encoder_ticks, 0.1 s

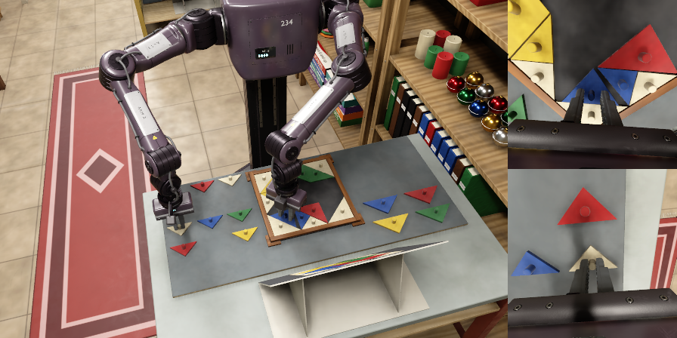R joints 98 56 -125 85 -62 7 -65, 497 -386 31, 0 0 -100, 6 -100 0, 11. L joints 88 -9 -114 54 -69 12 114, 532 -58 37, 0 0 -100, 66 76 0, 24. Torso joints 733. Base. Camera 1328 -243 1153, -67 8 -74, 17 98 -5
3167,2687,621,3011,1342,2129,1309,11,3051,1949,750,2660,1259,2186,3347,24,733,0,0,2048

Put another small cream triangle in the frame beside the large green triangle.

3169,2689,621,3014,1341,2127,1310,7,3053,1951,753,2666,1258,2183,3350,24,733,0,0,2048
